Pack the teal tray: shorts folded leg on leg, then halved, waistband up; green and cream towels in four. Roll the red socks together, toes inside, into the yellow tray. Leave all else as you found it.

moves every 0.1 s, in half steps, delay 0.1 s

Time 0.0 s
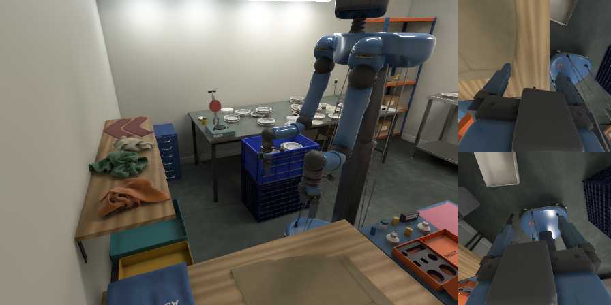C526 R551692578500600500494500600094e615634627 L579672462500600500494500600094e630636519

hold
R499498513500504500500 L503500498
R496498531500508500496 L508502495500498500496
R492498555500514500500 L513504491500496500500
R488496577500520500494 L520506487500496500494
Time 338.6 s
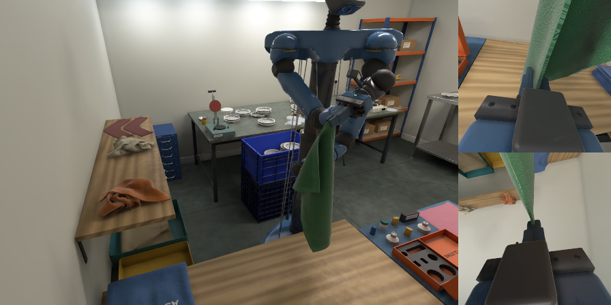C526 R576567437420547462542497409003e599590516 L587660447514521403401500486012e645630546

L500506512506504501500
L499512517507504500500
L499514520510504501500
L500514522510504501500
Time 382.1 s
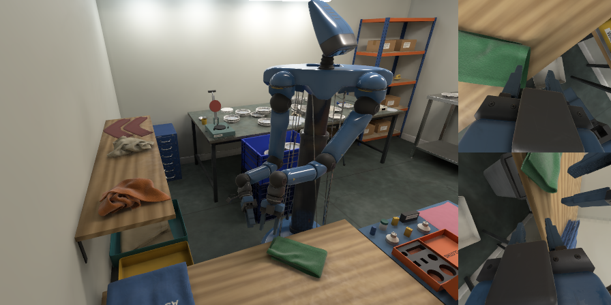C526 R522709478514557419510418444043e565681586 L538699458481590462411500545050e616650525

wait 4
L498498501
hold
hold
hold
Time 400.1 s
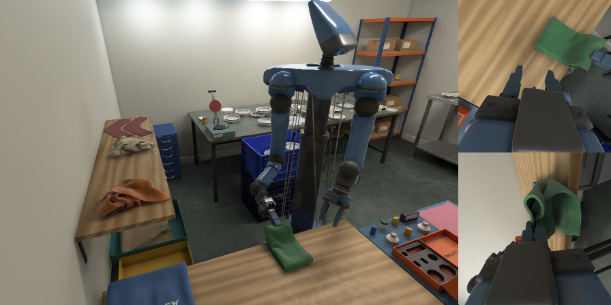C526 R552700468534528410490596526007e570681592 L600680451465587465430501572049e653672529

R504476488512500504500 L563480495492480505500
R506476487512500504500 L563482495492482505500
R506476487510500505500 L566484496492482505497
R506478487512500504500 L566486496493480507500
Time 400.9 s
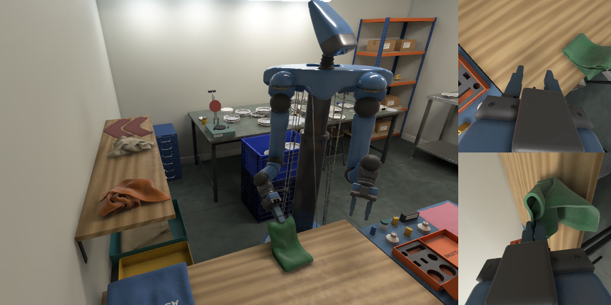C526 R554691462531545416484589542007e566681584 L629674450470578445412500548045e665678540

R505486485509500503500 L567498500491484504500
R505484485508500502500 L567498500489484502500
R505486485507500503500 L568498502491484501500
R506486484507500503500 L568500502492484503500
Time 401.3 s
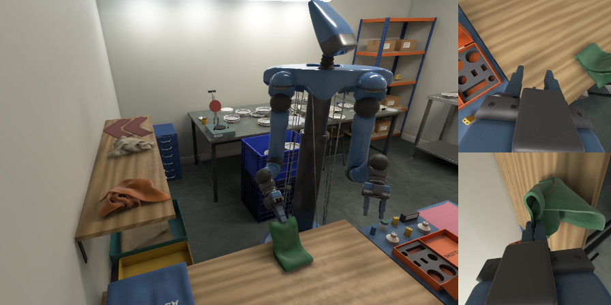C526 R555688459530552420482586548007e564681579 L644673450475572436407501537045e670680548

R507488486508500502500 L568498502491484504500
R506488487508500502500 L569500503491484504500
R506490487507500503500 L567500505491484504500
R504492488505500504500 L553500504492488503500
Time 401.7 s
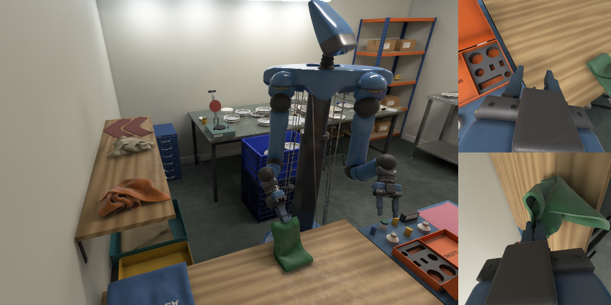C526 R557685456529556423481583553007e563680573 L659673451481567428403500525045e672681556

R503496491504498502500 L537500502496492500500
L519502500497494499500
R500500500502500499500
L500500500
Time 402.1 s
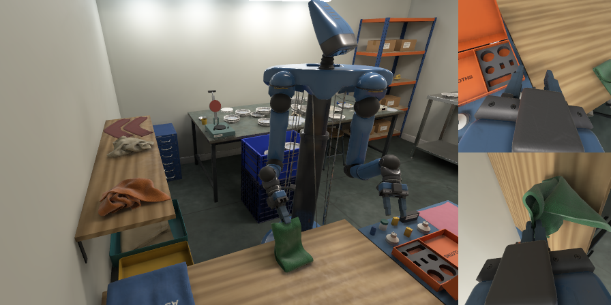C526 R557684454528559424479581555007e562679570 L666673451485565425402500520045e673681560

hold
hold
hold
R498504504497500499500
R497510509494500499500
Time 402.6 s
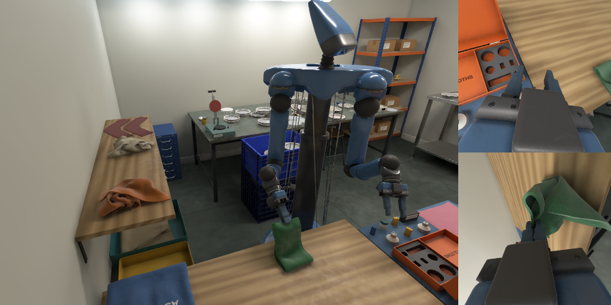C526 R557684454529558424479581555007e562679570 L666673451485565425402500520045e673681561

R494516516492500498500
R493520519489500498500
R493524519488500496500
R493524519490500495500
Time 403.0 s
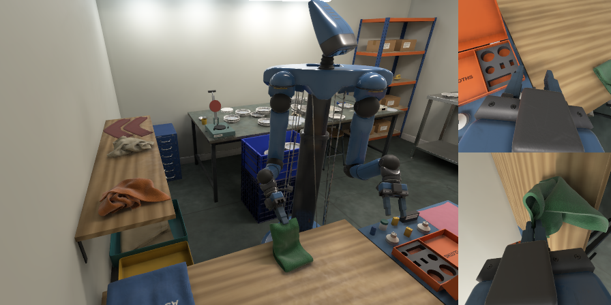C526 R556689458530553420481585549007e564680576 L666673451485565425402500520045e673681561

R493524519488500496500
R493526519488500496500
R493526519488502496500
R495524518488500496500
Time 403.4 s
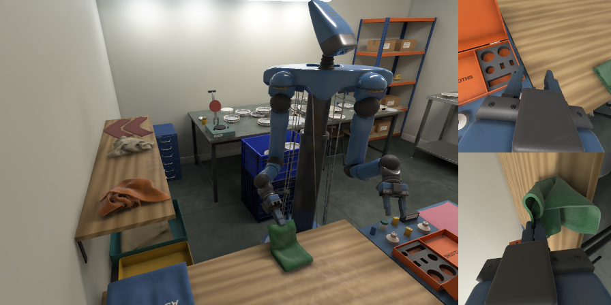C526 R554694462531544416484590541007e566681583 L666673451485565425402500520045e673681561

R493526519488500496500
R495526518487500494500
R494526516487500494500
R494526516488500496500
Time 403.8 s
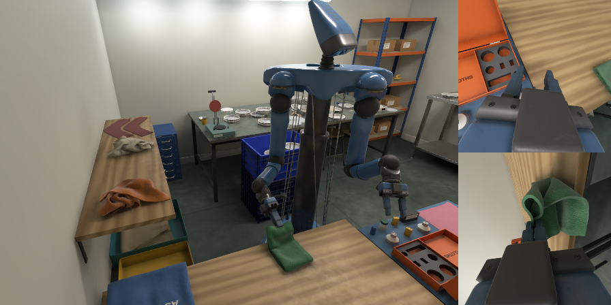C526 R553700465533535412488594532007e568681589 L666673451485565425402500520045e673681561

R495528515488500496500
R495526515485500495500
R495526515485500495500
R495528515485500495500
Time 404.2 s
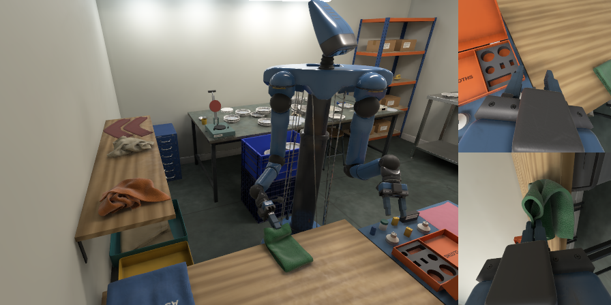C526 R551706469534524409491597523007e569681592 L666673451485565425402500520045e673681561

R497528514485500495500
R496526512487500494500
R497522509490500495500
R497514507492500498500
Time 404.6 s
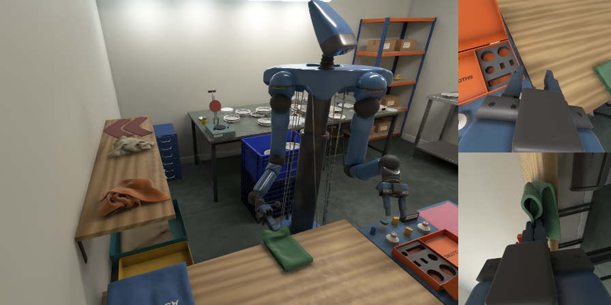C526 R550712472535513407495599513007e570681592 L666673451485565425402500520045e673681561

R499508503494500499500
hold
hold
hold
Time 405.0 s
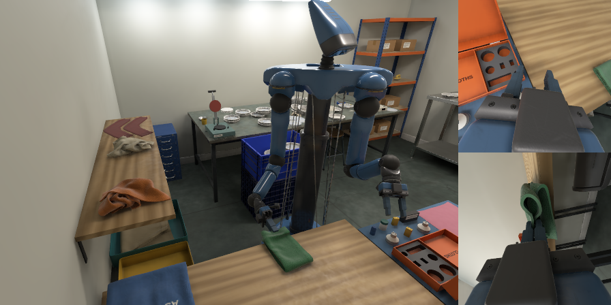C526 R550714472535510407496599509007e569681591 L666673451485565425402500520045e673681561

L484500501502504499500
L465500501503508498500
L448502500508514497500
L435504502511518498503
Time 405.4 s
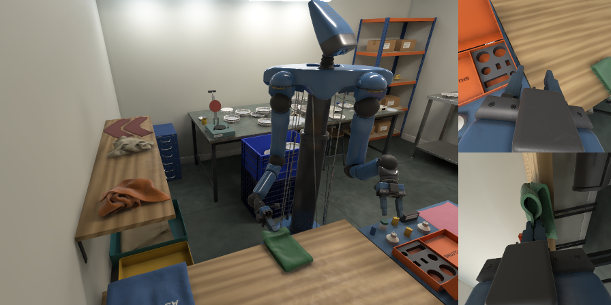C526 R550714472535510407496599509007e569681591 L661673451483566427403501524045e673681559

L427504502509518496500
L427504502509518496504
L428504503509520496500
L428506506511520498500
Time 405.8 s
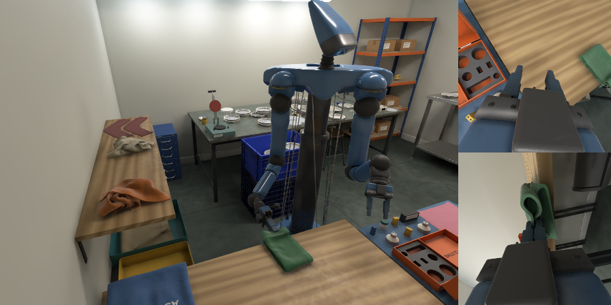C526 R550714472535510407496599509007e569681591 L645675451475572435407501537049e671681553

L428508506511520498500
L429506505509520496503
L429508505508518495500
L431508507510518494500
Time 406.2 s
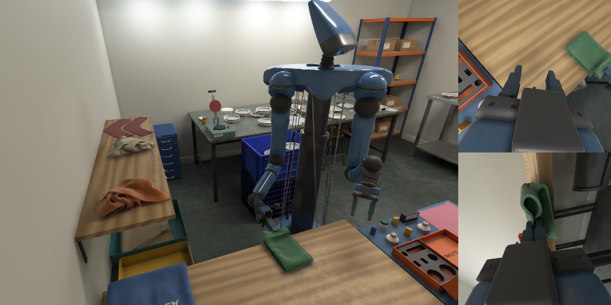C526 R550714472535510407496599509007e569681591 L629676452468577445414501551052e667679546

L432510508509518492500
L432512508509518492504
L432512508509518492500
L433512510509518492500
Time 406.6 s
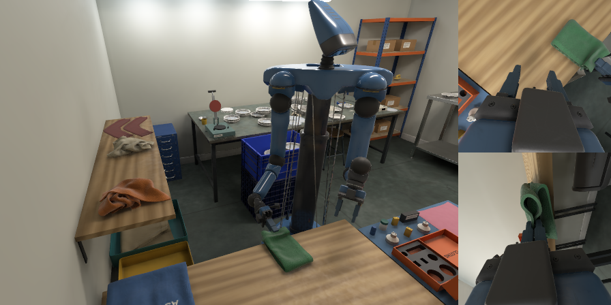C526 R550714472535510407496599509007e569681591 L613679453467583455422502562056e662677539

L433514510509520492500
L433516510510520494504
L434518509510518494500
L434518509509518492500
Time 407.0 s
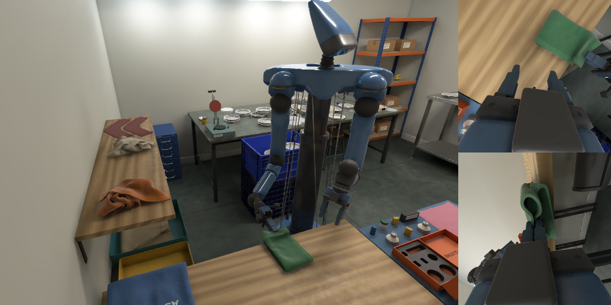C526 R550714472535510407496599509007e569681591 L598682455466588467432501573060e655674533

L434518509509518492500
L434520509507518493504
L435522506506518491500
L437522505505516492500
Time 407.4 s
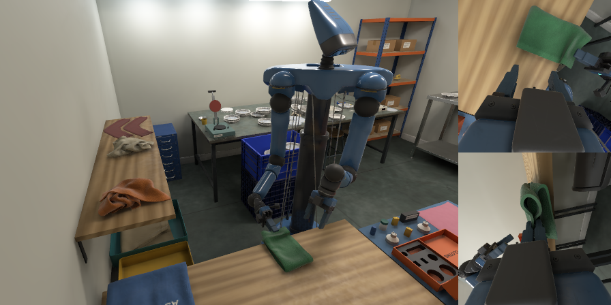C526 R550714472535510407496599509007e569681591 L584687457468592477442500582064e646670528

L437522505505514492500
L438524507505514492504
L439528506505516492500
L441534505505516492500
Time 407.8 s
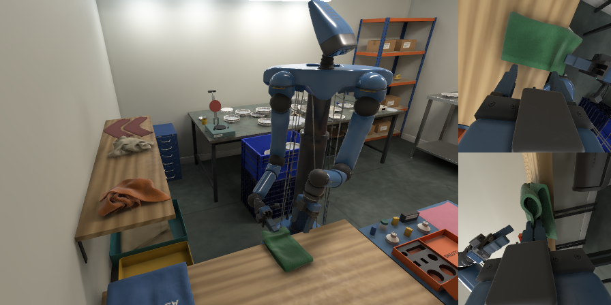C526 R550714472535510407496599509007e569681591 L569693458472595484452500588068e638664523

L447540503503518491500
L458548501503518491500
L472558497503512493500
L485562495502504496500
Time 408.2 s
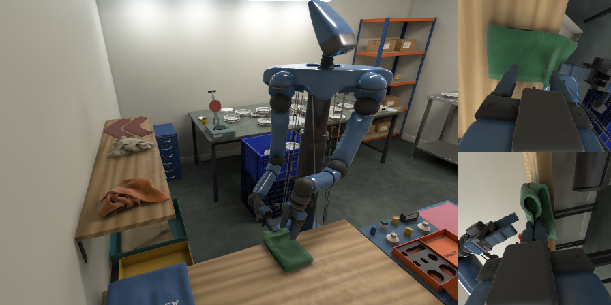C526 R550714472535510407496599509007e569681591 L559703458477597491464500593068e629657519

L494552494
L500536496500500500500
L501518497
hold
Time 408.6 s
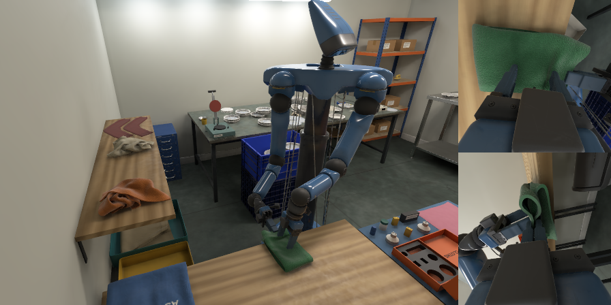C526 R550714472535510407496599509007e569681591 L557713457479597492465500594068e627654518

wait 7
L503500501
hold
L502502499
hold
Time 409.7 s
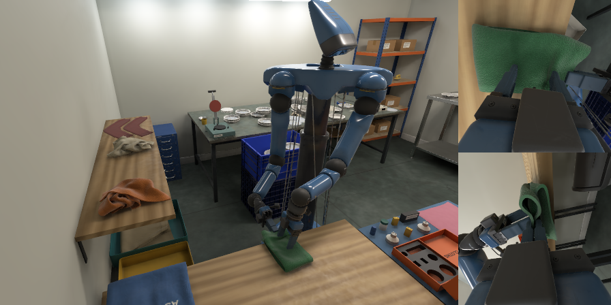C526 R550714472535510407496599509007e569681591 L557713457478597492465500594068e627655518

hold
L501502502
hold
hold
L500502500
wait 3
L502504499
hold
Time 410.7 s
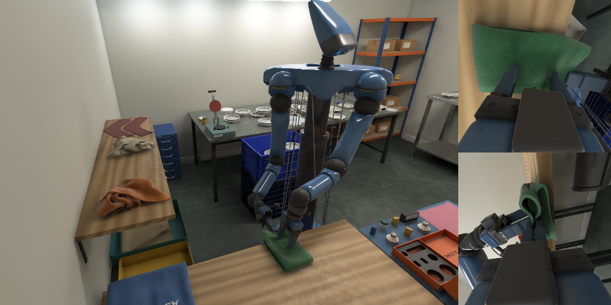C526 R550714472535510407496599509007e569681591 L557713457478597492465500594068e627654518

hold
R498502501499500498505
R499504503497500499516 L500502500
R498506504494500499500
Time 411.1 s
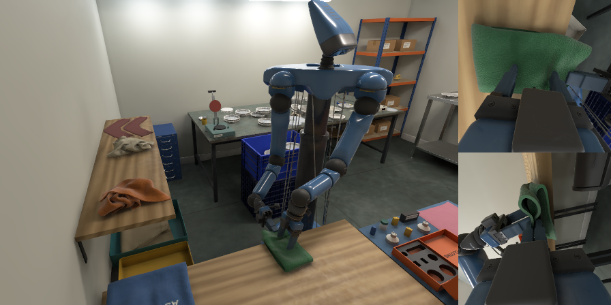C526 R550714472535510407496600509008e569681591 L557713457478597492465500594068e627654517

R499510506493500497523
R499512506492500495500
R499512506492500495509
R497510507491500497500
